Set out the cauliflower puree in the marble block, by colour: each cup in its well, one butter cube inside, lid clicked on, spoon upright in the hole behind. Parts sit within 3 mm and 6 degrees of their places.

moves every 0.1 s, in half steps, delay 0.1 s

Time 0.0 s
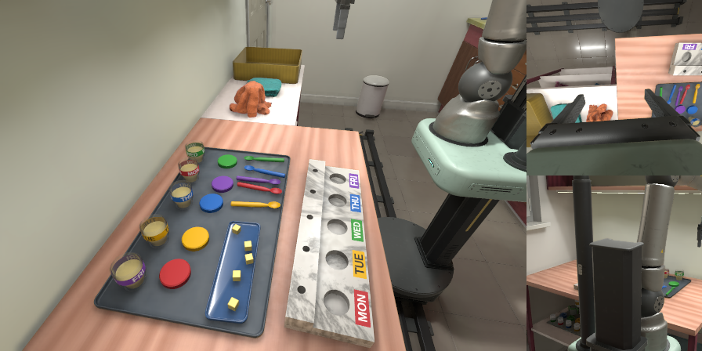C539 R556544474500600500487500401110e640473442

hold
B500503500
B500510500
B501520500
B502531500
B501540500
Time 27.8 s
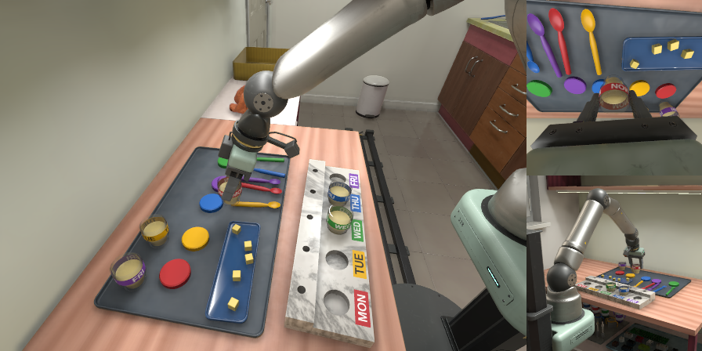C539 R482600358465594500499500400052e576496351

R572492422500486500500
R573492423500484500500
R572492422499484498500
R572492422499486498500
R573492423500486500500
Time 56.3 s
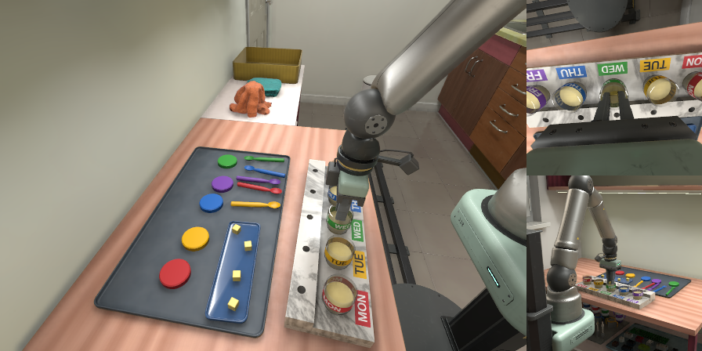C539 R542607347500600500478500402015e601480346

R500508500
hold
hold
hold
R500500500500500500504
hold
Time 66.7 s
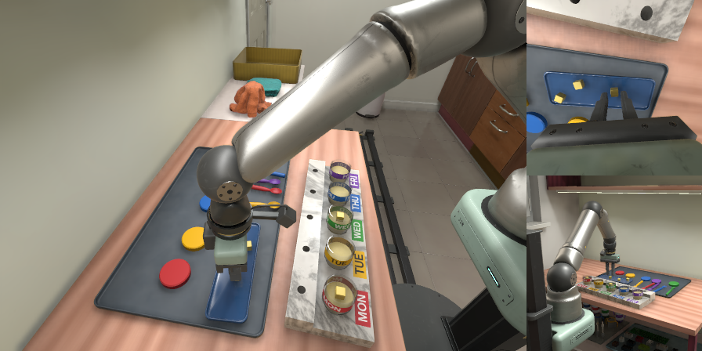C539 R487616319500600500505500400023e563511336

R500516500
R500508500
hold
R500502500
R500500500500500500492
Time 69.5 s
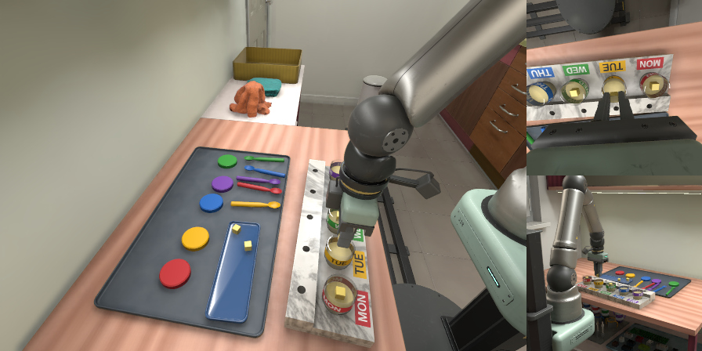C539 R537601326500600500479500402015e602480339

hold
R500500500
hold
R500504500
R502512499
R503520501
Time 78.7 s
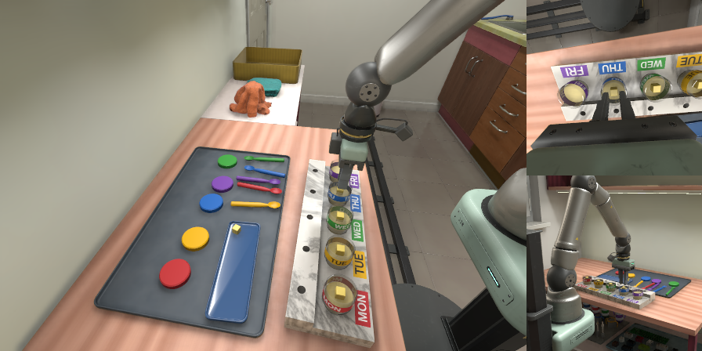C539 R546599367500600500478500403018e609477352

R451452485499510498500
R426472476499514498505
R406490468500518500500
R397502464500518500500
R395510465500518500500
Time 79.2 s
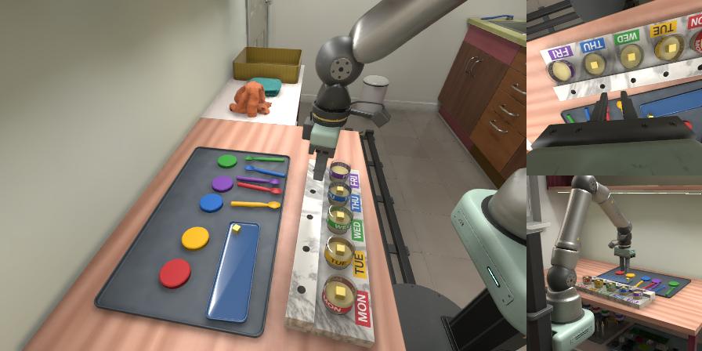C539 R528592361500600500466500406023e603480351

R396518466501520502500
R396524466501520502500
R398530465498520501500
R401536466498520501500
R413548471501518502500
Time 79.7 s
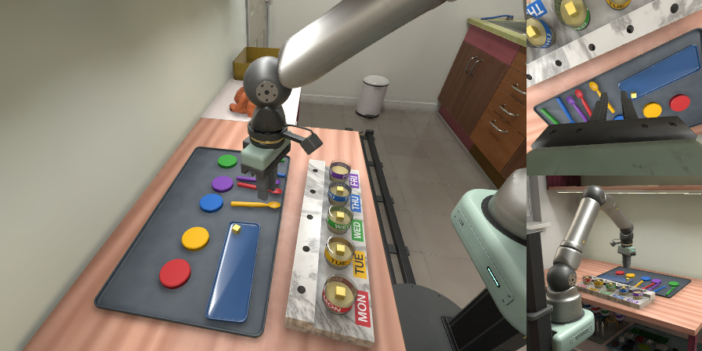C539 R499598352501600500448500414023e580493348

R429560476501512502500
R451560485499508503500
R477552494
R493532499
R500514500500500500500
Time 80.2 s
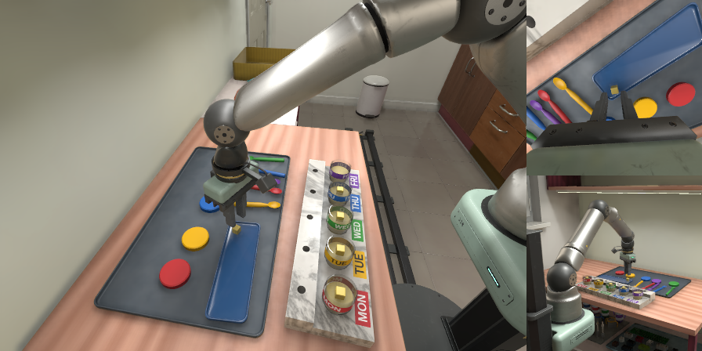C539 R485613347500600500441500419023e564510345

R500502500
hold
hold
R500514500500492500500
R500526500500484500500
R500532500500488500500
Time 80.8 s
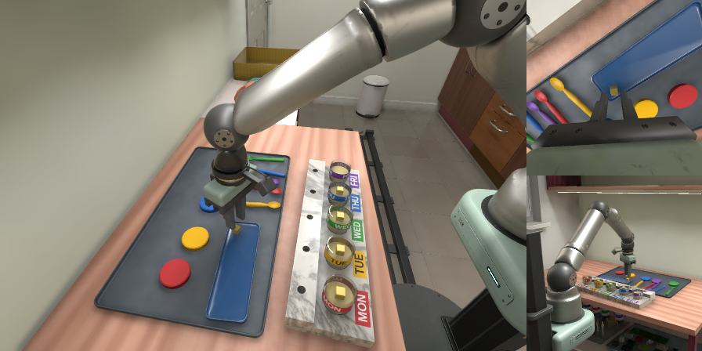C539 R485615347500600500444500417023e563511345

R500526500
R500516500
R500508500
hold
hold
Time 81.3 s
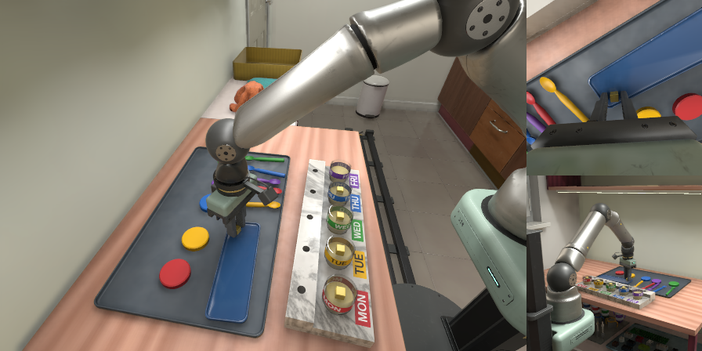C539 R485620347500600500448500415023e561513346

R500500500500500500491
hold
hold
hold
R503480501
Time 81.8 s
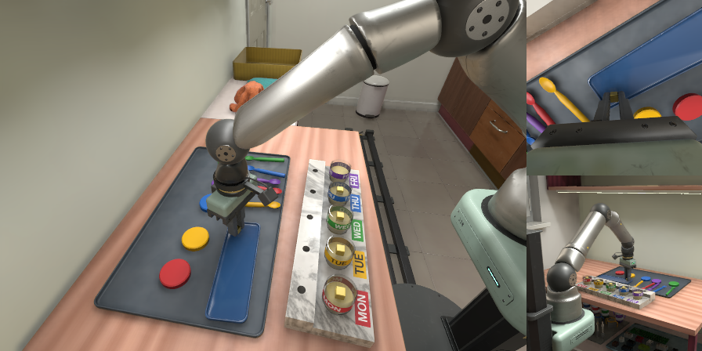C539 R485620347500600500448500415014e561513346

R507460505
R527446517500498500500
R549442533500494500500
R571448544500490500500
R584460553500486500500
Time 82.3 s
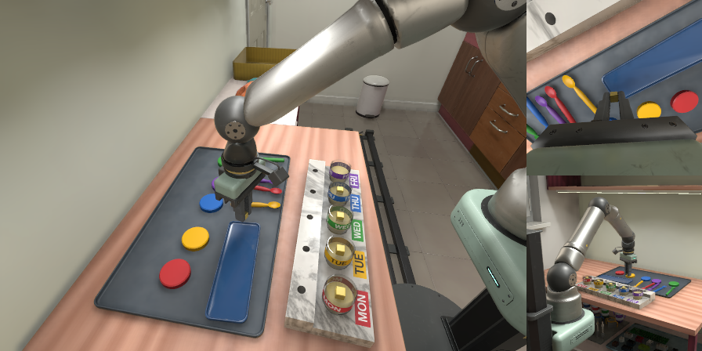C539 R491609351500600500449500414014e569504348

R591470556500484500500
R592476558500484500500
R592482558499486498500
R592484558501486497500
R592484558502486499500
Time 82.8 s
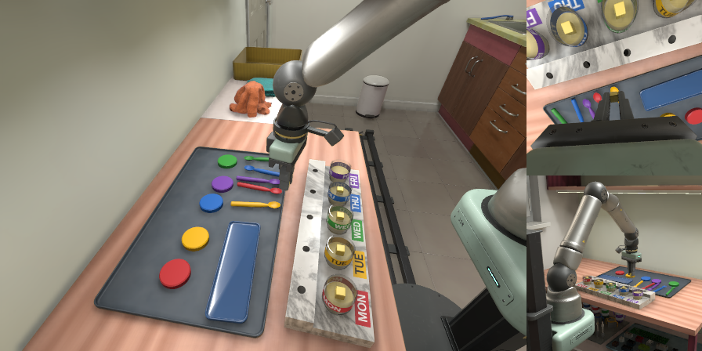C539 R516601366499600500462499408014e587488355

R592484558500486500500
R593486560499486498500
R591490556501486497500
R580496548502488499500
R565504542500494500500
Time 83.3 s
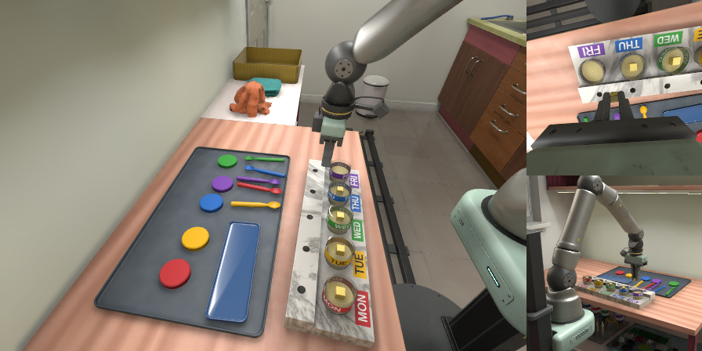C539 R541597383500600500475500403014e605479358

R539516527499498498500
R518524513
R506516503
hold
R499500498
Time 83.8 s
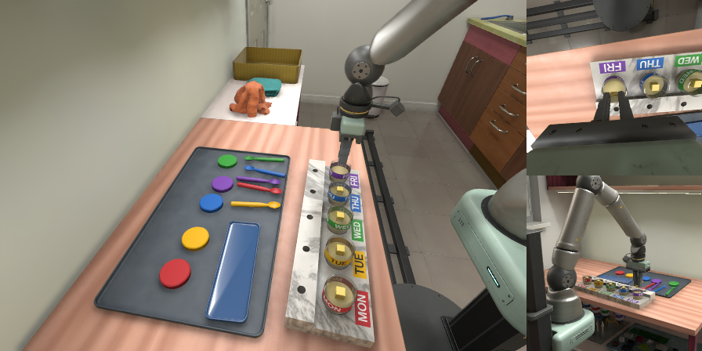C539 R551601389500600500478500402014e609479360

hold
hold
hold
R500508500
R502516499
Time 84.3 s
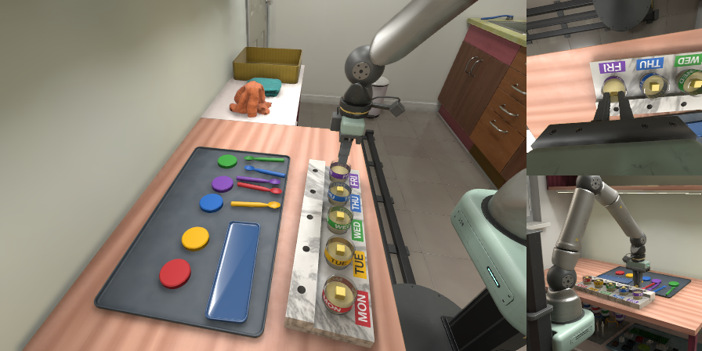C539 R551601389500600500478500402014e608479360

R502524499
R500526500
R500524500
R500520500
R500516500
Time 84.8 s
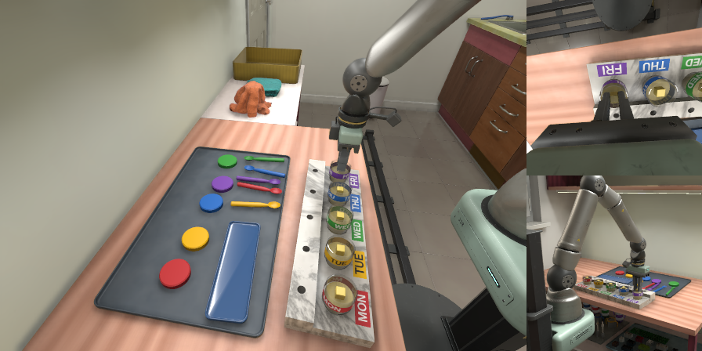C539 R551607389500600500478500402014e605480362

hold
R500502500
hold
hold
R500500500500500500504
hold
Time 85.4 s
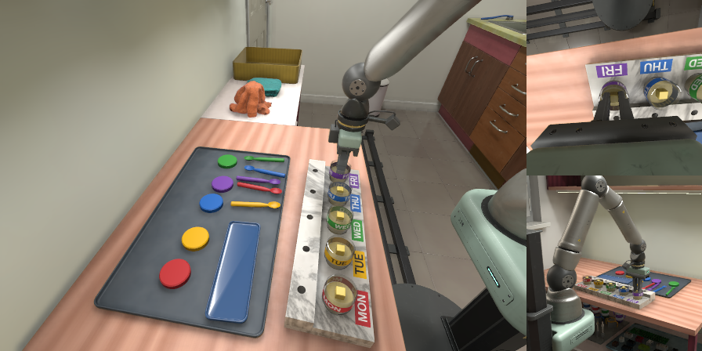C539 R551609389500600500478500402015e603481363

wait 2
R500498500
R500482500
R498462501
R497450499
R490446498500498500500
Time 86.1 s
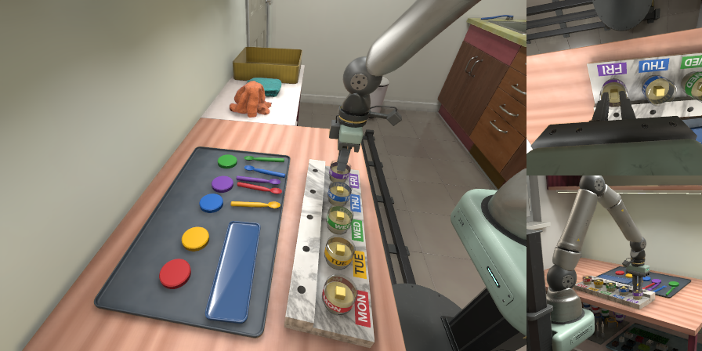C539 R551605389500600500478500402018e606480361

R469458493500494500500
R444476489500492500540
R421494483500488500540
R405504478500482500540
R399514476500480500515
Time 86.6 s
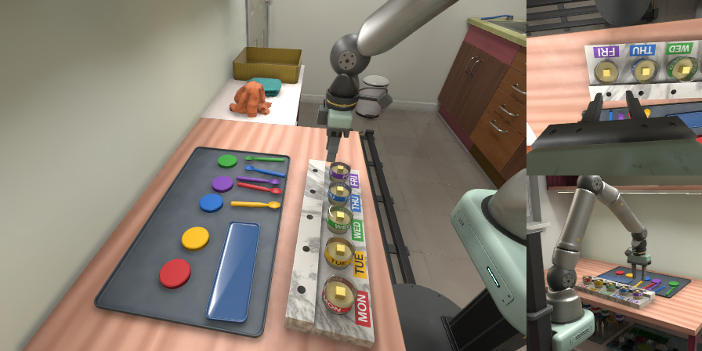C539 R537596386500600500486500401067e601482360

R398520477500480500500
R399520476500480500500
R399522476501480502500
R400522478499480503500
R398520479498480501500
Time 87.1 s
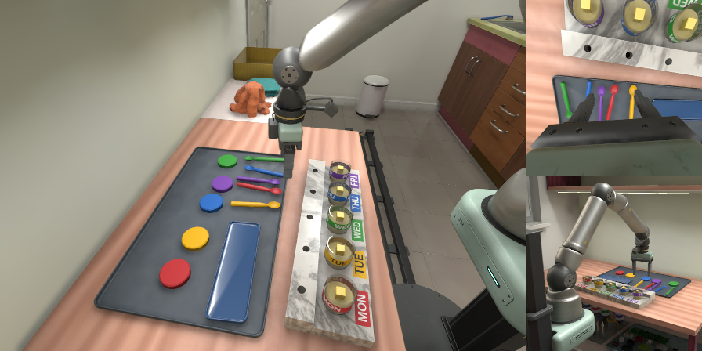C539 R511600380501600500504500400072e584492362

R398520479500480500500
R399522476501480502500
R399522476501482502500
R400524478501482502500
R413528480501486502500
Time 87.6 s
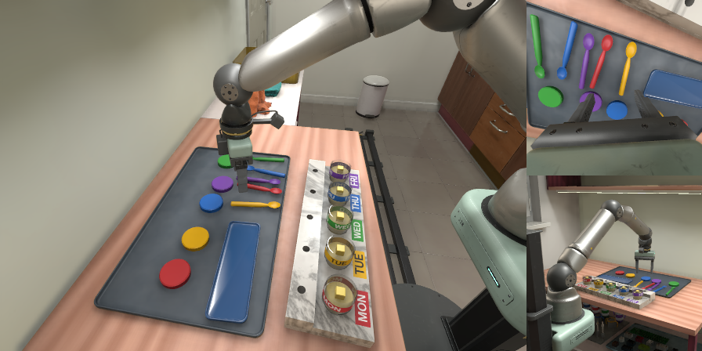C539 R483606373501600500523500403072e565511363

R428530484499492503500
R454530490499496503500
R480528497
R494516501
hold
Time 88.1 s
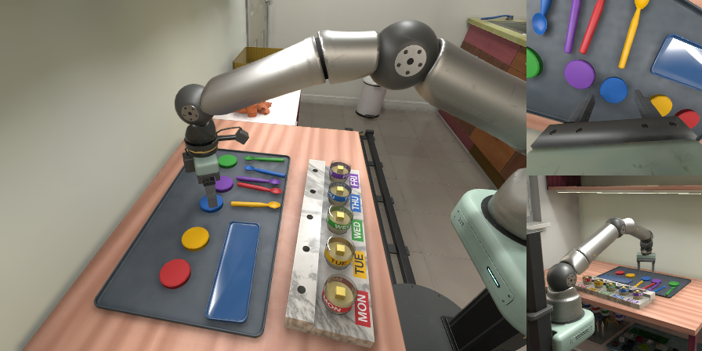C539 R467614370500600500530500405072e554530361

hold
hold
hold
R502514499
R502526499
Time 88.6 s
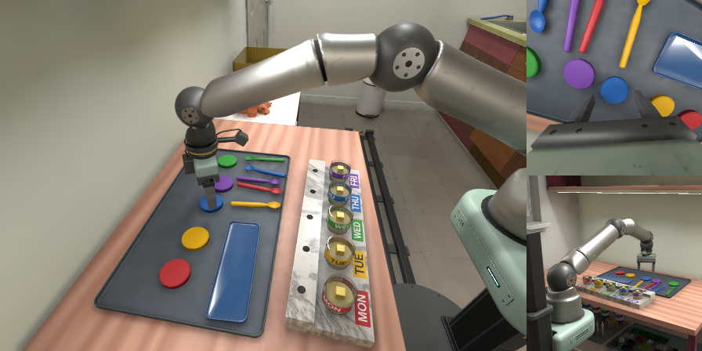C539 R467615370500600500530500405072e553531361

R500530500
R500524500
R500516500
R500510500
hold
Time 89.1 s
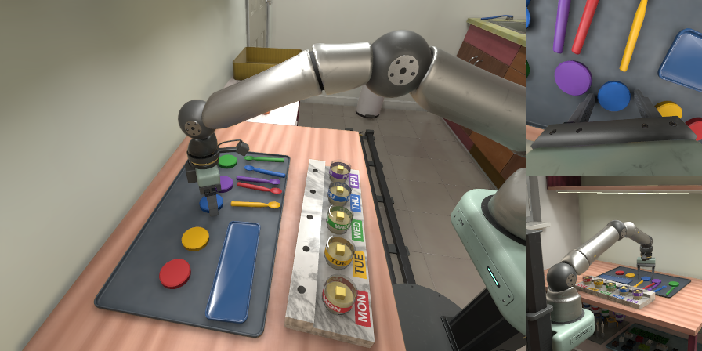C539 R467622370500600500530500405072e552533361

hold
R500500500500500500482
hold
hold
hold
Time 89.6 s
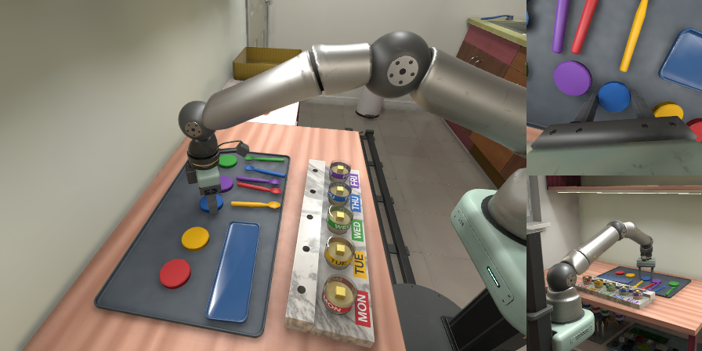C539 R467622370500600500530500405059e552534361

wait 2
R500482500
R506462499
R527448499
R549442499500502500500
R570444499500506500500
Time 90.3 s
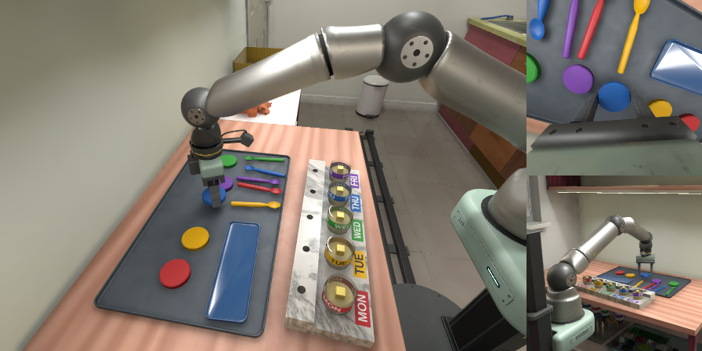C539 R471614370499600500530500405059e555527361

R585454498499506498500e563406508
R596464497499506498500e568412505
R598470498499508498500e572418498
R597474496499506498500e570428495
R598478498501506497500e571434492
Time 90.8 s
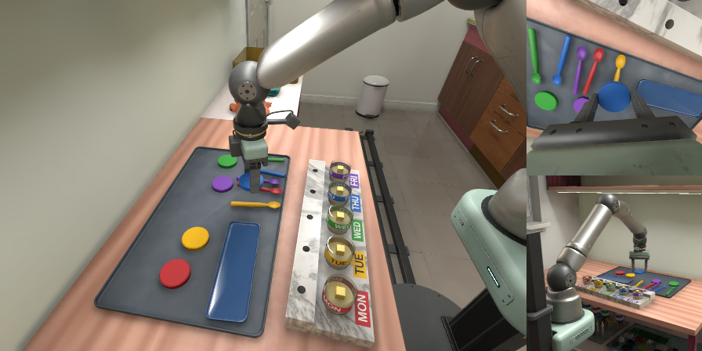C539 R498602369499600500523500403059e577498361

R600480497502508499500
R600480497500508500500
R601480499499506498500
R600482497499506498500
R600488497499506498500
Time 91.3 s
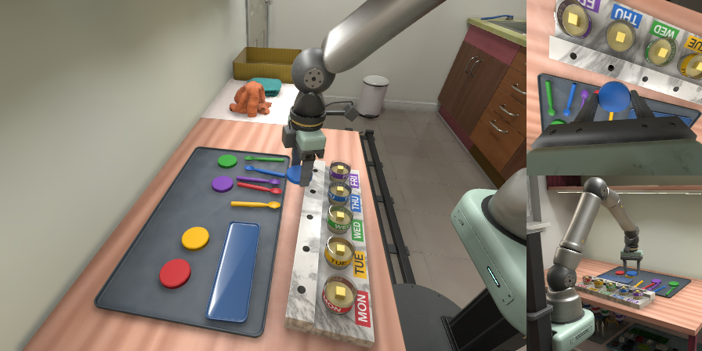C539 R524597368499600500517500401059e594485358

R597496499499506498500
R580508498
R560518498500502500500
R534526500
R514528501
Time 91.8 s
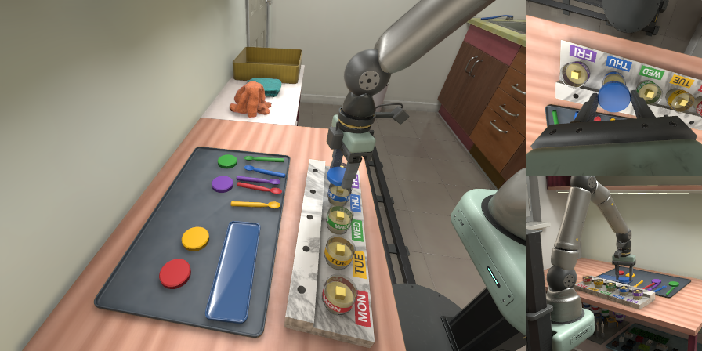C539 R546599368499600500513500401059e610477355

R503520501
R500506500
hold
hold
R500508500
R500514500
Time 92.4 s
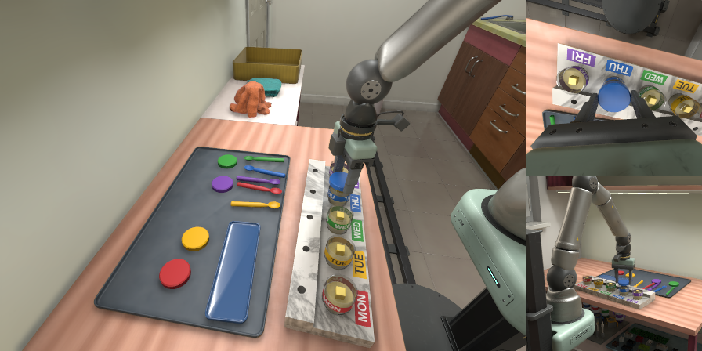C539 R546602368500600500513500401059e608478355

R500516500
R500514500
R500512500
R500508500
hold
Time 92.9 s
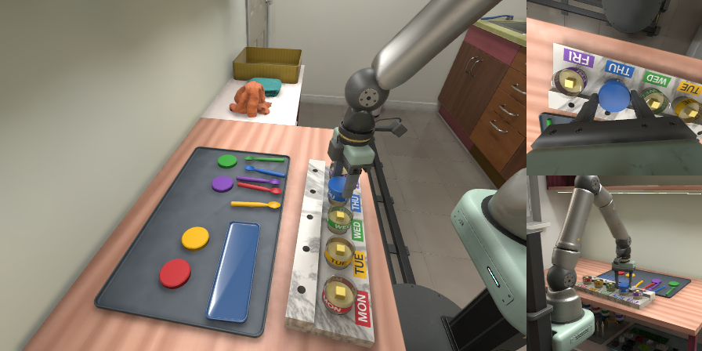C539 R546606368500600500513500401059e605479356

hold
R500502500500502500510
R500502500500502500508
hold
hold
